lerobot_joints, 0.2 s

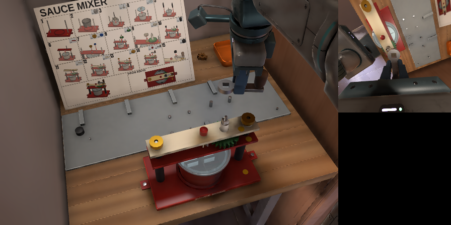R joints 25 -5 9 107 1 78 -78, 400 -96 1161, 0 0 -100, 88 -48 0, 17. Torso joints 488. Camera 60 196 1599, 59 -24 -77, -42 -91 -4
{"j1.pos": 25.3, "j2.pos": -5.5, "j3.pos": 8.9, "j4.pos": 107.3, "j5.pos": 0.7, "j6.pos": 77.9, "j7.pos": -77.7, "grip.pos": 16, "t1.pos": 487.7}

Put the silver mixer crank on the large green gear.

{"j1.pos": 24.0, "j2.pos": -7.0, "j3.pos": 7.6, "j4.pos": 110.7, "j5.pos": 0.5, "j6.pos": 76.5, "j7.pos": -93.8, "grip.pos": 0, "t1.pos": 487.7}
